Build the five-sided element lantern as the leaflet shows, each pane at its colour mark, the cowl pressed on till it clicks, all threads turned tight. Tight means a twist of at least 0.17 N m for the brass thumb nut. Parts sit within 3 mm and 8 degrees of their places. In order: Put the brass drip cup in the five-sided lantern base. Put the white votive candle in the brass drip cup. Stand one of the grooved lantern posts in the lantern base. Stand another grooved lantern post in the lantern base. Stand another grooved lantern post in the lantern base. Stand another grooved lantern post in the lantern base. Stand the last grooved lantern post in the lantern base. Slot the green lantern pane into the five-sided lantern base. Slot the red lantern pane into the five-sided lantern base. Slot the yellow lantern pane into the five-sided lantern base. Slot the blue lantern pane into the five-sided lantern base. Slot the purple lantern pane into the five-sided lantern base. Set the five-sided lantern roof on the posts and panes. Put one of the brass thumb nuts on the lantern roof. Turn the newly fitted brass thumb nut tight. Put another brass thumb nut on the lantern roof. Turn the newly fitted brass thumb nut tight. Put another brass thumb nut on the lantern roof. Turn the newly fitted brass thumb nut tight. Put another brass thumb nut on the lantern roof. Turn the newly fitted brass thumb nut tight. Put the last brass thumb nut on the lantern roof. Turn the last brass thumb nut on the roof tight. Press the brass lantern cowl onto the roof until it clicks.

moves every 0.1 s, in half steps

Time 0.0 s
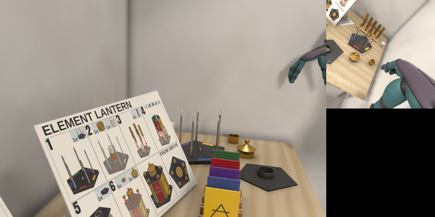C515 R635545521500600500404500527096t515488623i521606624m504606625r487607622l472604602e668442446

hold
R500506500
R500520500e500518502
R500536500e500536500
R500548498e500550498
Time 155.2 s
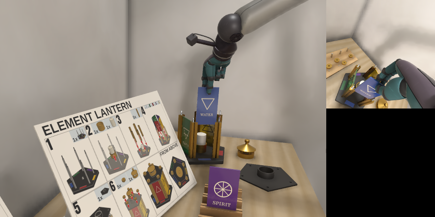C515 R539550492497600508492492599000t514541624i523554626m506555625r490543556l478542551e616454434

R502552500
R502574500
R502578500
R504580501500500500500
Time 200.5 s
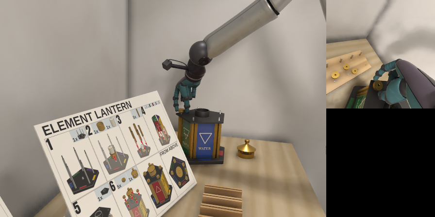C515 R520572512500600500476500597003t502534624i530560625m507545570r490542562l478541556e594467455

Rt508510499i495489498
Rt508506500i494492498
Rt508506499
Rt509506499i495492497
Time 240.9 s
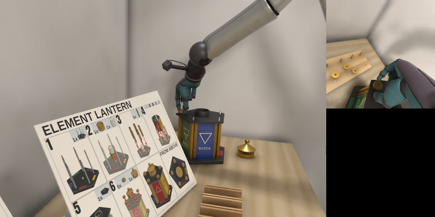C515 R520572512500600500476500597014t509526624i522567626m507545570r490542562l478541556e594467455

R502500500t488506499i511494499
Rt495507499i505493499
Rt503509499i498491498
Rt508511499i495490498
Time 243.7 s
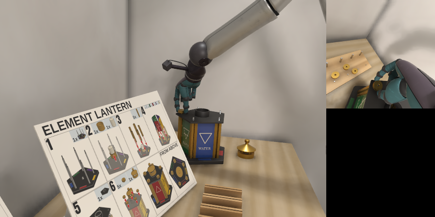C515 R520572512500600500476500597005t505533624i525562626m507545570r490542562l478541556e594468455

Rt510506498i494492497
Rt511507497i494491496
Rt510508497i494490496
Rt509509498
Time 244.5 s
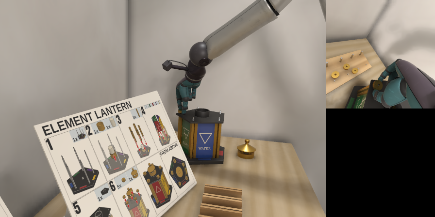C515 R520573512500600500476500597013t516527624i515567625m507545570r490542562l478541556e594468455

Rt496498500i505501500
Rt489501500i510498500
Rt486505500i513495500
Rt490507500i510494500
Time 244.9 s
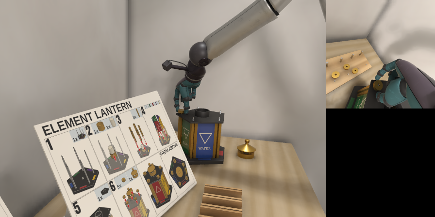C515 R520572511500600500476500597010t504529624i528564625m507545570r490542562l478541556e594468455

Rt497508500i504493499
Rt504509499i498491498
Rt507510498i494489497
Rt508506499i494491498
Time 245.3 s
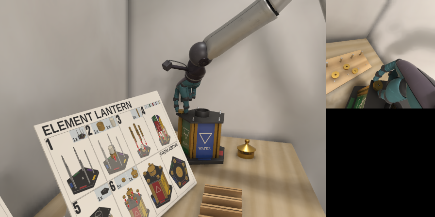C515 R520573512500600500476500597002t504535624i529559625m507545570r490542562l478541556e594468455

Ri495492498
Rt508506499i495492497
Rt509506499i494492497
Rt510506498i494492496
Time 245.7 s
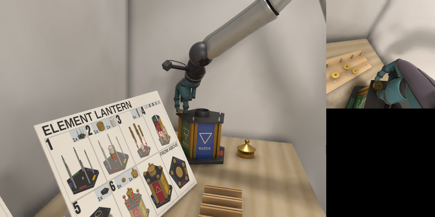C515 R520572512500600500476500597004t506533624i525561626m507545570r490542562l478541556e594468455

Rt511507497i494492496
Rt510508497i494491496
Rt510509497i495490497
hold
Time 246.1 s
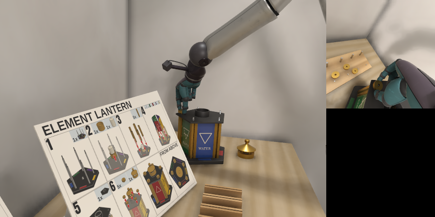C515 R520573512500600500476500597009t513530624i517564625m507545570r490542562l478541556e594468455

Rt505500500i498499500
Rt503497500i498502500
Rt503496500i499503500
Rt498497500i503502500
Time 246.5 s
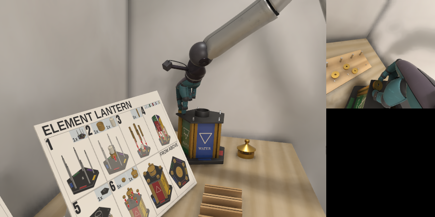C515 R520572512500600500476500597014t517527624i515567626m507545570r490542562l478541556e594467455

Rt491500500i508500500
Rt486504500i512497500
Rt487506500i512494500
Rt494507500i507493499
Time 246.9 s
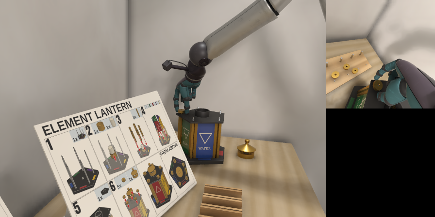C515 R520573512500600500476500597008t502530624i530563626m507545570r490542562l478541556e594468455

Rt502509499i500492498
Rt507510499i495490498
Rt507509498i494489497
Rt508506499i495492497
Ri495492497
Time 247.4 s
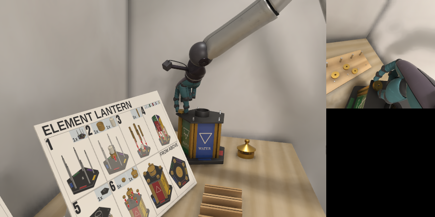C515 R520573512500600500476500597002t504535624i528560625m507545570r490542562l478541556e594468455

Rt509505499i494492497
Rt510506498i494492497
Rt511506498i493492497
Rt512507498i494492497
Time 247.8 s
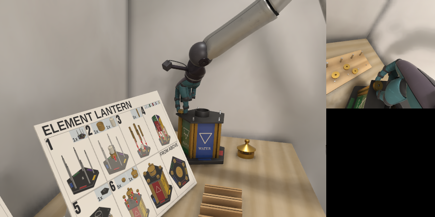C515 R520573512500600500476500597006t507533624i523562626m507545570r490542562l478541556e594468455

Rt511508498i494491497
Rt511509498
hold
Rt505506498i499493497
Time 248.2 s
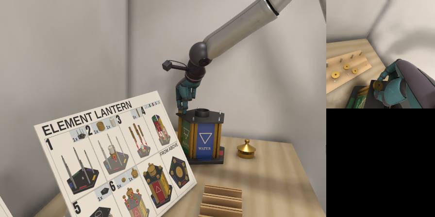C515 R520573512500600500476500597009t513530624i517564626m507545570r490542562l478541556e594467455

Rt504499499i498500499
Rt504495500i498504500
Ri499503500
hold
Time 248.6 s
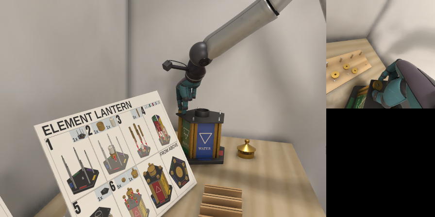C515 R520572512500600500476500597015t517526624i515568625m507545570r490542562l478541556e594467455

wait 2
R502500500
Rt499500500m500500502r500499501l500500501
Rt498500500m500499504r500500502l501498503
Rr500500502
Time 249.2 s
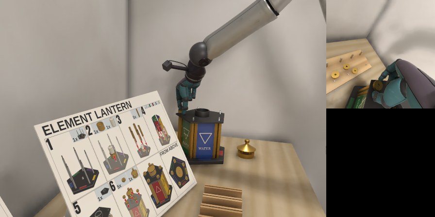C515 R520573512500600500476500597016t516525624i515568625m507544573r490542563l478539558e594468455

R500498498r500500502l501499503
R498498498502500500500l500500501
R496498497r500499501
Rr500499501
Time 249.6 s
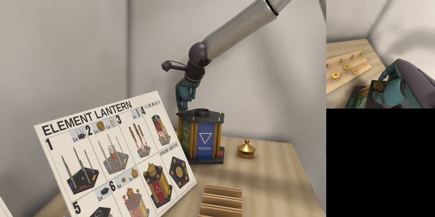C515 R519573511500600500476500597016t515525624i515568625m507544574r490541565l478539559e593468455

R500498500
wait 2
Rt500505500i500495500
hold
Rt500505500i501495500
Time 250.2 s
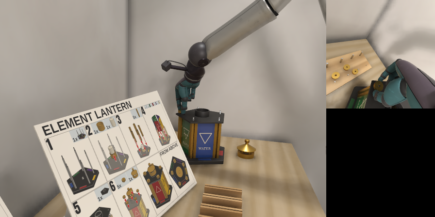C515 R519573512500600500476500597011t515528625i515565626m507544574r490541566l478539559e593468455

Rt500506498i501493498
Rt502522492i504478492m500500498r500500498l501501498
Rt504535484i506466483m500500497r500500497
Rt505539481i507463480m500500497r500500497l501500497
Rt506538481i507463480m500500497r500500497l501500498
Rm500500497r500500497l500500498
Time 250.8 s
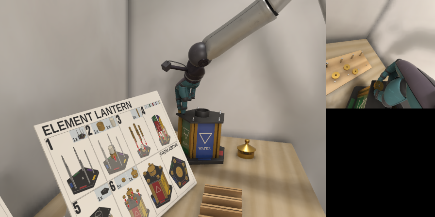C515 R519573511500600500476500597008t514531624i516563625m507544571r490541563l479539557e593468455

Rm500500497r500500497l500500498
Rm500500497r500500497l500500498
hold
R502498500500502500500t507538481m500500497r500501497l500501498
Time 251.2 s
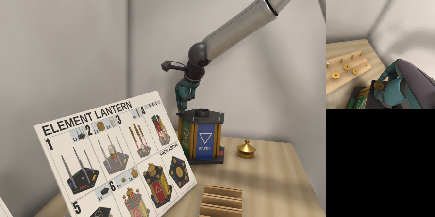C515 R519573511500600501476499597008t514531624i515563625m507544567r490540559l479540554e593468455

R502498500500516500500
R502498500500530500500m500500497l500501498
R502498500500542500500
R502498500500546500500t509538481m500501498r500501499l500501499
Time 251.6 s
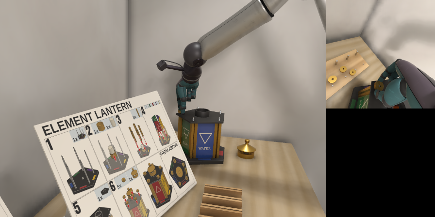C515 R519573511500600500493500600008t512531624i515563625m507544563r490541557l478541551e590469454

R504498499500546500500
R504498499500544500500
R504498499500532500500
hold
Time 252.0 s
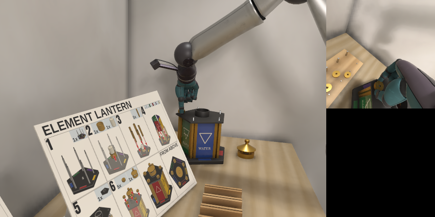C515 R519573511500600501515499599008t512531624i516563625m507545562r490542556l478542551e585472453

hold
hold
R502498498500516500500
R502498498500530500500t511538481i507463481r499501500
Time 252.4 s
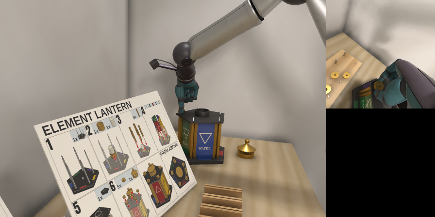C515 R519573512500600501522499598008t512531624i516563625m507545562r490542556l478542551e585472453

R502498498500540500500
R502498498500544500500e472528510
R504498499498546498500
R506498499498544500500
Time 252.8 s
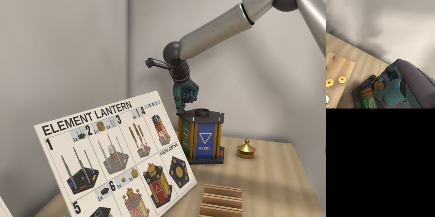C515 R519573512500600501546499589007t515532624i517563625m507545562r490543556l478542551e580476454

R506498499498530500500
R507498497500516500500
hold
hold
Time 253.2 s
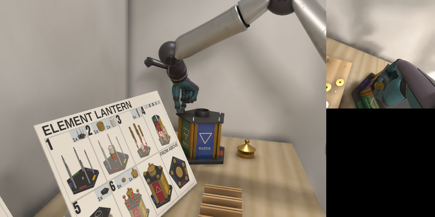C515 R519573512500600501554500584007t515532624i517563625m507545562r490543556l478542551e578479454

hold
R504498499t505520493i502480493
R502498500t500501500i500499500
Rt500498500i500502500
Rt500497500i500504500
Rt501494500i500506500m500499503r500499502l500499501
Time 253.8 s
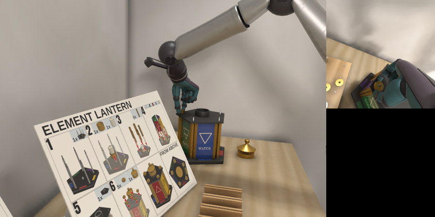C515 R519572512500600501554499584012t514528624i517566625m507545562r490543556l478542551e578479454

Rt501494500i499506500m500498507r500500504l500500503
Rt501496500i499501500m500498507r500499503l500499503
Rt500499500i498499500m499500506r500498506l501498505
R500484500500496500500i499499500m499501505l501498504
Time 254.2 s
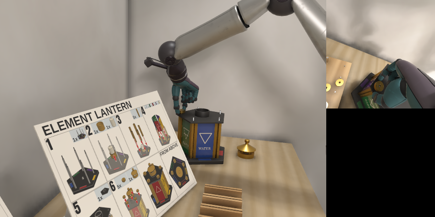C515 R519572512500600500554500584018t515523624i515570626m506543571r490541562l478539556e577479454

R496458501500492500500r500499505l500500503
R470460507500478500500r500500502l501500502
R432496518500458500500m500500501r500500502
R403546527500442500500l501500501
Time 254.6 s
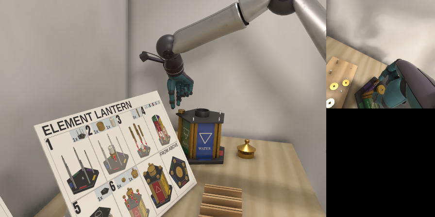C515 R512569514500600500540500592019t515523624i515570626m506544574r490540566l479539559e578479454

R390580531500436500500l500500501
R398598528500438500500e452578537
R415608523500442500500e460578538
R441604517500450502500e470566534
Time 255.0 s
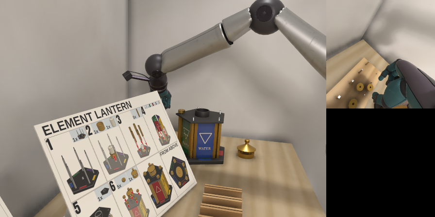C515 R494586518501600500505500600018t515523624i515570626m506543574r490540566l478539559e569492460

R466592511502458502500e482548523
R483566505502472502500
R494536501502484502500
R500514500
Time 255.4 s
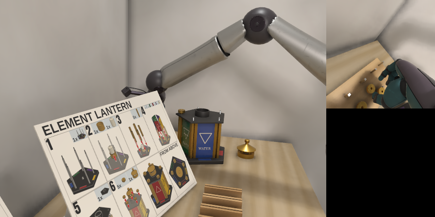C515 R491596519501600501489500599018t515523624i515570626m506543574r490540566l478539559e567498463

R502502498500498502500
hold
hold
R502520500
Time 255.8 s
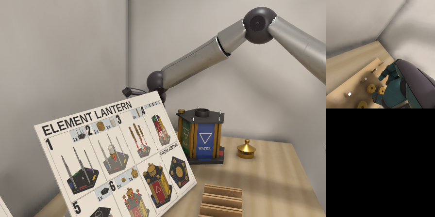C515 R491597519500600500488500599018t515523624i515570626m506543574r490540566l478539559e567498463

R502540500
R502552500
R502548500
R502532500
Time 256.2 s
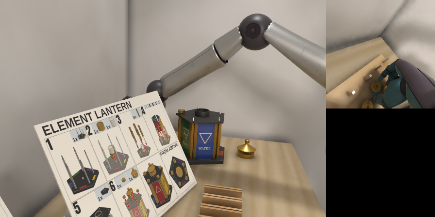C515 R491605520500600500489500599018t515523624i515570626m506543574r490540566l478539559e565502464

hold
hold
Rt500505501i500495500
Rt500509501
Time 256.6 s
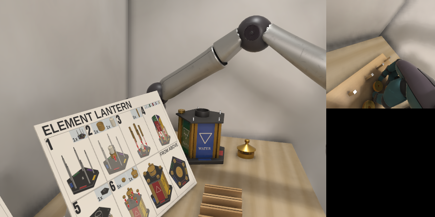C515 R491606520500600500488500599015t515526625i515568626m506543574r490540566l478539559e564504464

Rt500505500i500494500
Rt500505500i500494500
Rt501514495i502485495m500500499r500500499l501500499
Rt503528489i504473489m500500497r500500497l501500497
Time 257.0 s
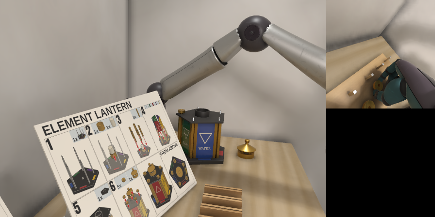C515 R491606520500600500488500599009t515530625i515564625m506544573r490540566l479539559e564504464

Rt503529488i505473488
Rt503527490i505475490m500500497r500500497l501500497
Rt503526490m500500497r500500497
Rt503525490i503476490m500500497l500500498
